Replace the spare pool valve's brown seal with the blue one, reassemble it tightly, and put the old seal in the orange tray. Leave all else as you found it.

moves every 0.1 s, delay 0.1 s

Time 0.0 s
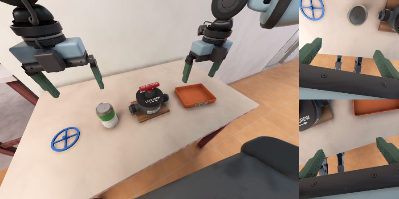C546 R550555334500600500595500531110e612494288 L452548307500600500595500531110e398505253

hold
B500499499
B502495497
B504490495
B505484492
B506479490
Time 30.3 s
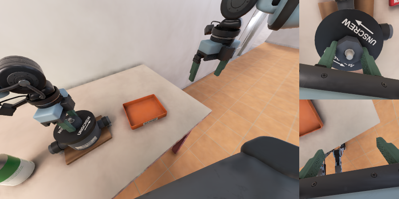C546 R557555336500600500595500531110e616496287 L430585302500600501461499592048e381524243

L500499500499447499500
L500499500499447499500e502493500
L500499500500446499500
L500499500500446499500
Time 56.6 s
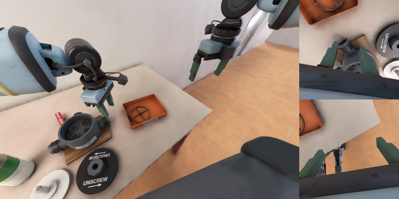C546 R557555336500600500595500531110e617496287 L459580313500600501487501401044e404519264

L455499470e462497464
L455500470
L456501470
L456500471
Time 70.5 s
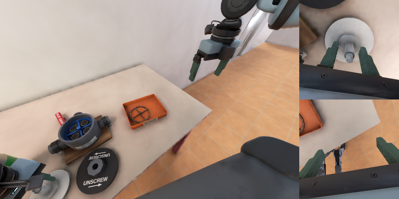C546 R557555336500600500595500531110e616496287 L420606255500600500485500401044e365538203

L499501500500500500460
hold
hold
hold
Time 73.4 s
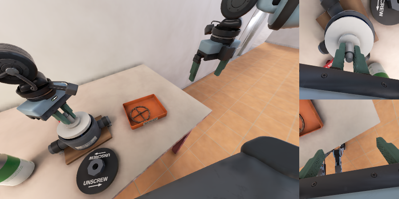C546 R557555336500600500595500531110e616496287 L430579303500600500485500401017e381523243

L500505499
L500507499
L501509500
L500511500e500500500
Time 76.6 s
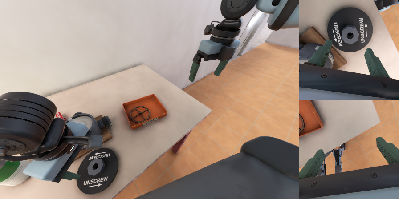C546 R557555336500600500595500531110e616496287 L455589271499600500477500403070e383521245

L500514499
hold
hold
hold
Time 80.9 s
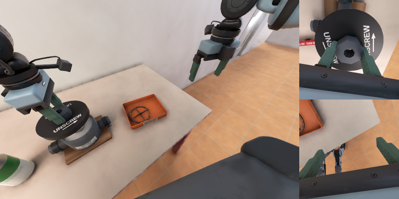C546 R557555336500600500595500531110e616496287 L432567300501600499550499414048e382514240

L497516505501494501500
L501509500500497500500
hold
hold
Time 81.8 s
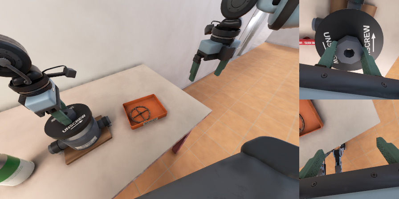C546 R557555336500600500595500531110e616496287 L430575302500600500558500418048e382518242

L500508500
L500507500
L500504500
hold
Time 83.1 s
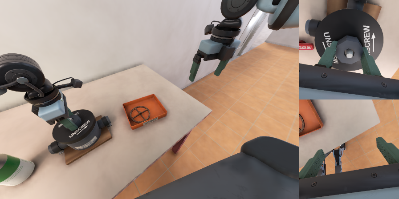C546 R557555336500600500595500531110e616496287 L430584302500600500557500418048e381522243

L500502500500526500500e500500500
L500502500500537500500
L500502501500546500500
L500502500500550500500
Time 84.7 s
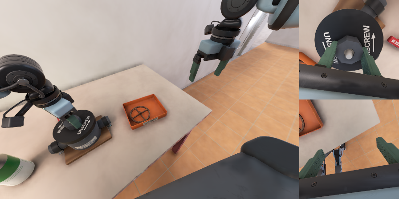C546 R557555336500600500595500531110e616496287 L430585303499600501415499553048e380529243

L499502500499552499500e500504501
L499501500499552499500
L499501500499553500500
L499501500499553500500e499503500
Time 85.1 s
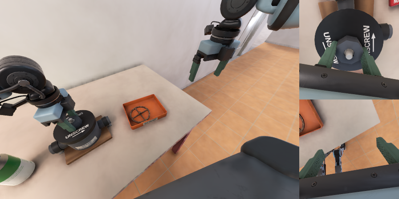C546 R557555337500600500595500531110e616496287 L430586303500600501479499598048e379531244

L499501500499551500500
L499501500499552500500
L499501500499552500500e500501501
L499501500500552500500
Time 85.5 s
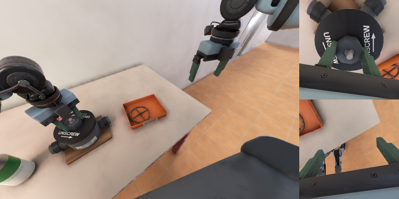C546 R557555337500600500595500531110e616496287 L430586303500600501556499583048e379533244

L499501501500552500500
L499501501500552500500
L499501501500552500500e501502502
L499501501500550500500
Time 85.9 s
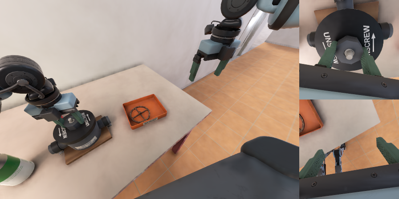C546 R557555336500600500595500531110e616496287 L430585302500600500598500518048e379534244

L499501501500544500500
L499501501500533500500e501499501
L499501501500518500500
L499501501500506500500
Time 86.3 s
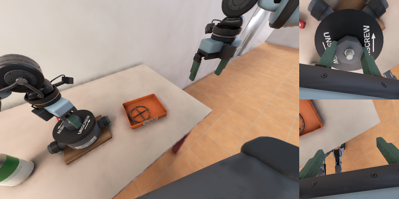C546 R557554336500600500595500531110e616496287 L430585302500600500589500455048e379534244

L499501501500501500500
hold
L499501501500499500512
hold
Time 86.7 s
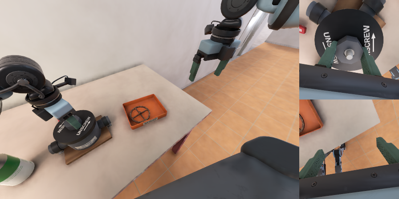C546 R557555336500600500595500531110e616496287 L430585302500600500586500450048e379534244

L499501501500496500500
L500500500500486500500
L501500499500474500500
L501500500500460500500
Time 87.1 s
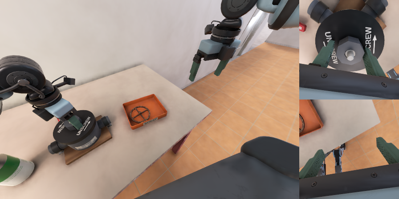C546 R557555336500600500595500531110e617496287 L430586303500600500591500459060e379534244

L500500500500450500500e501496501
L500500500500446500500
L500499500500445500500
L500499500500445500500e501495501
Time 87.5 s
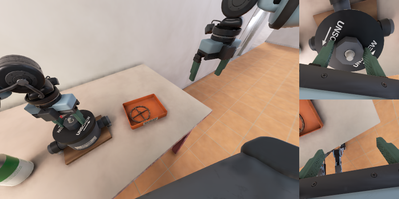C546 R557554336500600500595500531110e617496287 L430585302500600500596500527060e379532243

L500500500500446500500
L500500500500446500500
L500501500499445500500
L500500500500445500500e501496500
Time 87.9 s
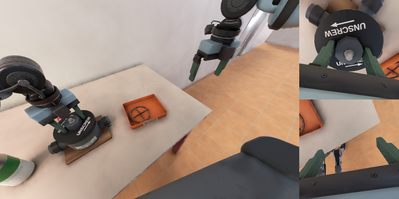C546 R557555336500600500595500531110e616496287 L430586302500600500545500589060e379532244

L500500500500445500500
L500500499500445500500
L500501499500445500500e501496500
L500500500500445500500
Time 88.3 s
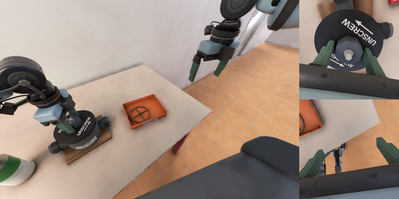C546 R557555337500600500595500531110e616496287 L430586303500600500464500593060e379531244

L500499500500445500500
L500500500500445500500e501496500
L500500500500445500500
L500500500500445500500
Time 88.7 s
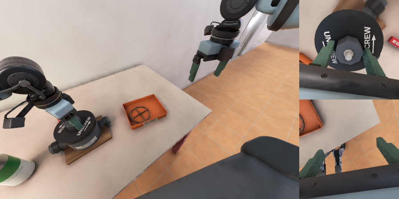C546 R557555336500600500595500531110e616496287 L430586302500600500407500536060e380529243

L500499500500445500500e501495500
L500500500500445500500
L500500500500445500500e502492500
L500501500499445500500
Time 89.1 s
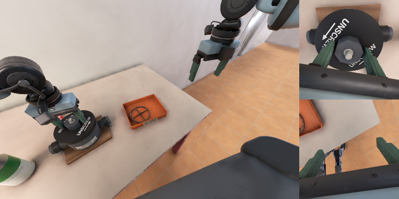C546 R557555337500600500595500531110e616496287 L430586303500600501411500455060e380528243

L500500500499445500500
L500500500500446500500
L500500500500447500500
L500500500500454500500e502495501
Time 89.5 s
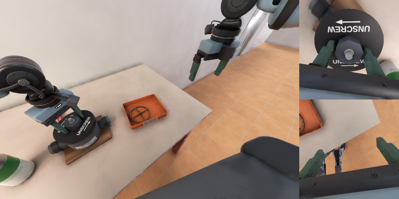C546 R557555336500600500595500531110e616496287 L430586302500600500473500404060e380525243

L500500500500465500500
L500499500500481500500
L500500500499494500500
hold
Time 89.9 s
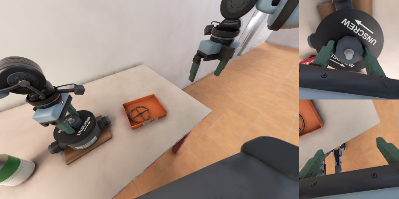C546 R557555336500600500595500531110e616496287 L430586302500600500526500403060e381524243

L500500500500500500500
hold
L500500500500500500460
L500500500500500500460
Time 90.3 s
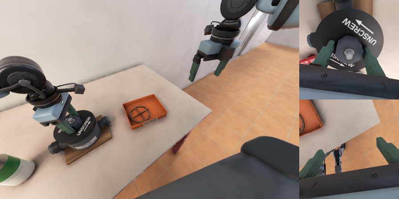C546 R557555336500600500595500531110e616496287 L430586302500600500526500404059e381524243

L500500500500500500460
L500500500500500500490
L500500500500501500490
L500500500500504500490
L500500500500509500500
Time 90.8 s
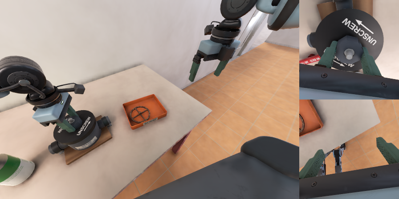C546 R557555336500600500595500531110e616496287 L430586302500600500526500403048e381524243

L500501500500521500500
L500501500500533500500
L500501500500544500500e500500500
L500501500501551500500
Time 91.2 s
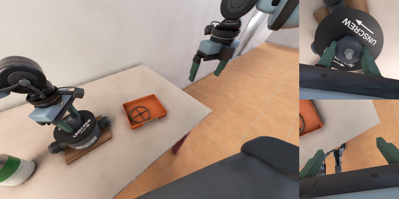C546 R557555336500600500595500531110e616496287 L430586303500600500495500400048e380525243

L500501500501554500500
L500501500501554500500
L500501500501555499500
L500501500500555499500e499502499
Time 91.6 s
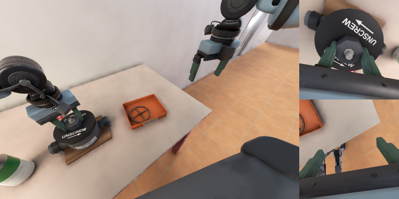C546 R557555336500600500595500531110e616496287 L430586302500600500425499434048e380527243

L500501500500555499500
L500501499500555499500
L500501499500554499500
L500501499500554499500e499502499
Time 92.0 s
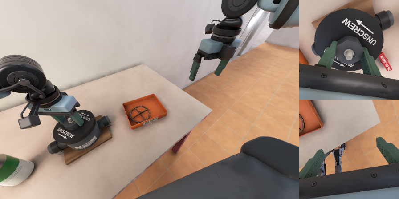C546 R557554336500600500595500531110e616496287 L430585302499600500401499512048e380528243

L500501499500554499500
L500501500500554499500
L500501500500555499500
L499501500499555499500e499504500
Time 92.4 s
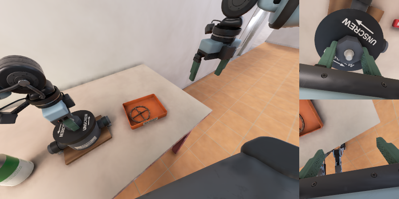C546 R557554336500600500595500531110e616496287 L430585302499600501441499581048e380529243

L499501500499554499500
L499501500499554499500
L499501500499554499500e499502501
L499501500499555500500
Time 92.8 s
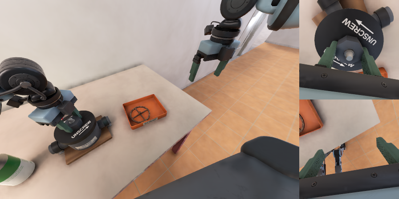C546 R557555337500600500595500531110e616496287 L430586303500600501520499598048e379532244

L499501500499554500500
L499501500499554500500
L499501500499555500500e501502502
L500501500499555500500
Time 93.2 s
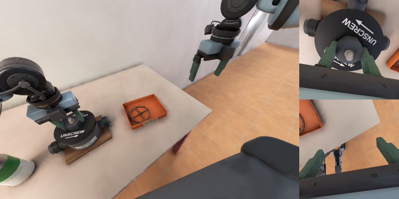C546 R557555336500600500595500531110e616496287 L430586302500600501586500551048e379533243

L500501501499554500500
L500501501500553500500e500500500
L500501501500546500500
L500501501500535500500
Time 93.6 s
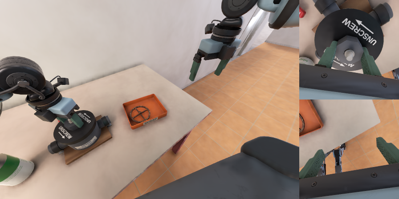C546 R557555336500600500595500531110e616496287 L430586302500600500596500472048e379534244

L500501501500520500500
hold
hold
L500500500500499500512
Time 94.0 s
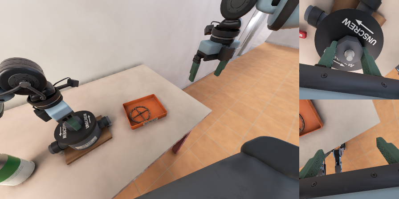C546 R557555336500600500595500531110e616496287 L430587302500600500581500441048e379535244

L500500500500496500500
L500500501500486500500
L500500500500474501500
L501500500500460501500
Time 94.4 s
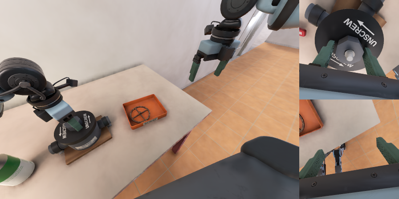C546 R557555336500600500595500531110e616496287 L430587302500600500586500449060e379535244

Re499500500 L501500500500450500500e500495500
L500500500500446499500
L499500500500445500500
L500500500500446500500e500495500
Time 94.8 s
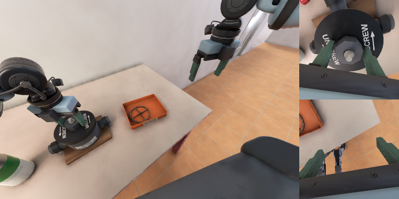C546 R557555336500600500595500531110e616496287 L430586302500600500599500517060e379533244

L500500500500445500500
L500500500500445500500
L500500500500446500500
L500500500500445500500e501497500
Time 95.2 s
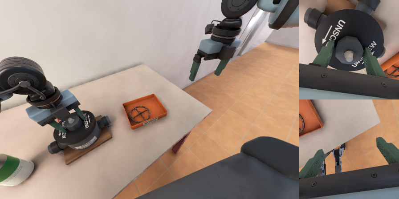C546 R557555336500600500595500531110e616496287 L430586302500600500554500584060e379532243

L500500500500445500500
L500500500500445500500
L500501500500446500500e501496500
L500500500500445500500
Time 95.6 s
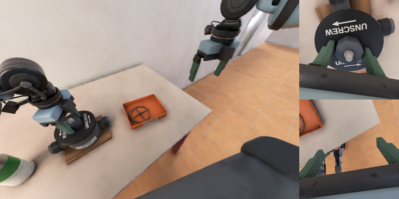C546 R557555336500600500595500531110e616496287 L430587302500600500474500597060e379532244

L500499500500445500500
L500500499500445500500e501496500
L500500500500445500500
L500500500500446500500
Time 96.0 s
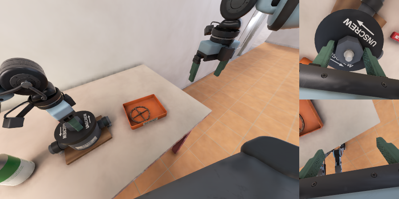C546 R557555336500600500595500531110e616496287 L430587302500600500411500546060e380530244

L500500500500445500500e501496500
L500500500500445500500
L500500500500445500500
L500499500500445500500e501495500
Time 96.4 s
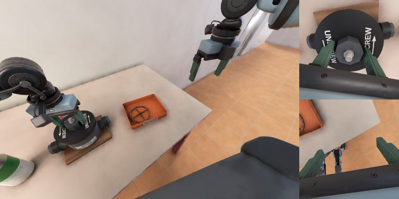C546 R557555336500600500595500531110e616496287 L430586302500600500406500465060e380528243

L500500500500445500500
L500500500500446500500e501493499
L500501500499447500500
L500499500500455500500
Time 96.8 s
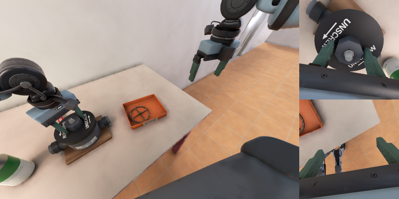C546 R557555336500600500595500531110e616496287 L430587302500600500463500407060e380526243

L500499500500465500500
L500500500500480500500
hold
L500500500500499500500
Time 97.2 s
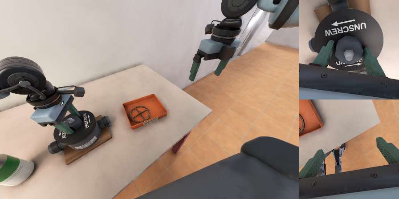C546 R557555336500600500595500531110e616496287 L430586302500600500514500401060e380525243

hold
hold
L500500500500500500460
L500500500500500500460
L500500500500501500460
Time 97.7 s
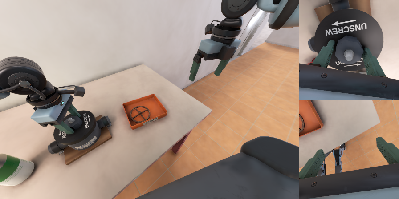C546 R557555336500600500595500531110e616496287 L430586302500600500515500401054e380525243

L500500500500501500490
L500500500500500500490
L500500500500503500490
L500500500500509500500
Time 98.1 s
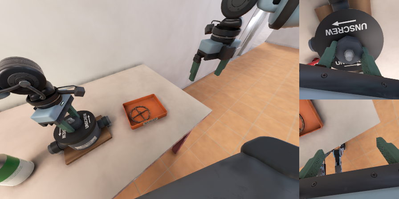C546 R557555336500600500595500531110e616496287 L430586302500600500515500401048e380525243

L500500500500520500500
L500500500500532500500e499500499
L500500500500543500500
L500500500500551500500
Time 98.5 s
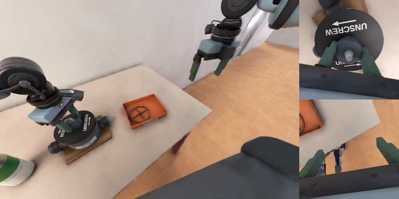C546 R557555336500600500595500531110e616496287 L430586302500600500485500401048e380525243

L500500500500554500500
L500500500500553500500e500503501
L500500500500554500500
L500500500500553500500
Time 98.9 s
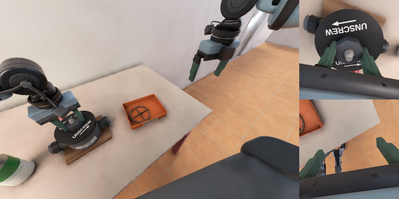C546 R557555336500600500595500531110e616496287 L430587303500600500419500441048e380528243

L500500500500553500500e500501500
L500500500500553500500
L500500500500554500500
L500500500500553500500
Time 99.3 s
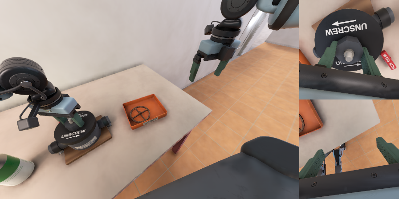C546 R557555336500600500595500531110e616496287 L430586302500600500402500519048e380529243

L500500500500554500500e499501499
L500501500500554499500
L500500500500553499500
L500500500500554499500
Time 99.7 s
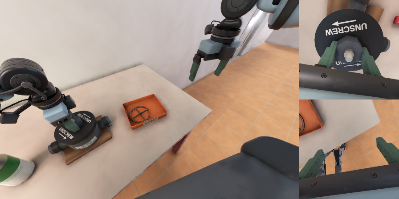C546 R557555336500600500595500531110e616496287 L430587302500600500446500584048e380530244

L500500500500553499500e499503500
L500500500500553499500
L500500500500553499500
L500500500500554499500e499501499
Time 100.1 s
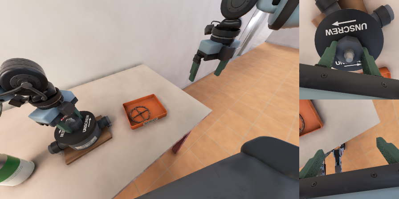C546 R557555336500600500595500531110e616496287 L430587302500600500524500597048e379532244

L500500500500554499500
L500500500500554499500
L500500500500554500500
L500500500500554500500e499501499
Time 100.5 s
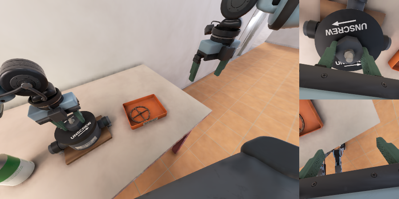C546 R557555336500600500595500531110e616496287 L430587302500600500588500548048e379533244

L500500500500553500500
L500500500500551500500
L500500500500544500500
L500500500500534500500e501498501
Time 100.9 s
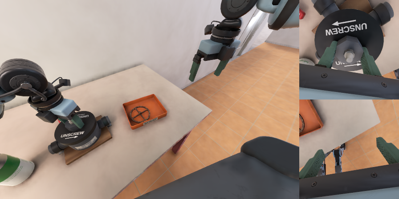C546 R557555336500600500595500531110e616496287 L430587302500600501595500470048e379535244

L500500500500520500500
hold
hold
L500500500500499500512
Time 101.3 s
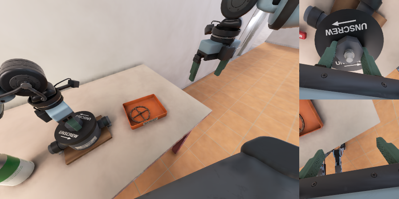C546 R557555336500600500595500531110e616496287 L430587302500600501581500441048e379534244

L500500500500497500500
L500500500499487500500
L500500500499476500500
L500500500500464500500
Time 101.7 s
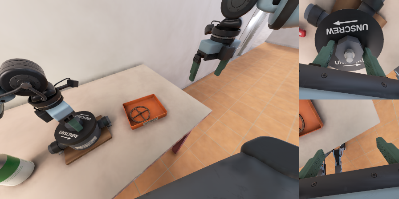C546 R557555336500600500595500531110e616496287 L430587302500600500586500448060e379534244

L500500500500454500500
L500500500500451500500e501497501
L500501500500450500500
L500500500500450500500
